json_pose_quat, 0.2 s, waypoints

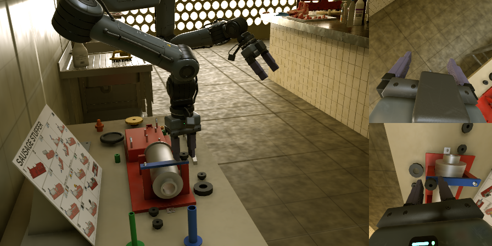R 407 -230 146, 0 0 -100, -52 -85 0, 39. L 466 275 288, 64 6 -77, -3 -99 -10, 94. Base. Camera 976 -1061 643, -52 77 -37, 84 55 -4
{"right": {"position": [0.407, -0.230, 0.146], "rotation": [0.001, 0.962, -0.273, 0.003], "gripper": 0.039}, "left": {"position": [0.466, 0.275, 0.288], "rotation": [0.042, -0.939, 0.031, -0.340], "gripper": 0.094}, "base": [0.000, 0.000, 0.000]}

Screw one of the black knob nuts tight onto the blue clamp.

{"right": {"position": [0.407, -0.230, 0.147], "rotation": [0.000, 0.999, -0.036, 0.003]}}
